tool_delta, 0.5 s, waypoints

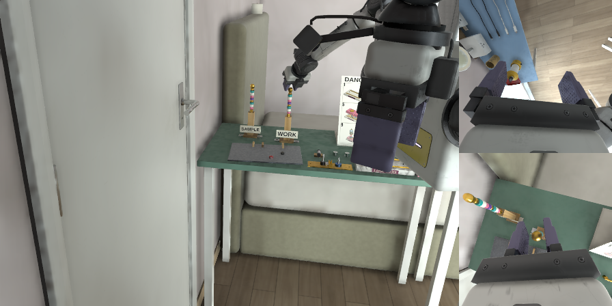R 255 359 1692, -19 70 68, 96 0 27, 29. L 170 147 416, -6 100 -1, 57 4 82, 94. Camera 598, 1 36 93, 100 -2 0

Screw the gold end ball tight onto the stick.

R492499503499432500500 L500500500
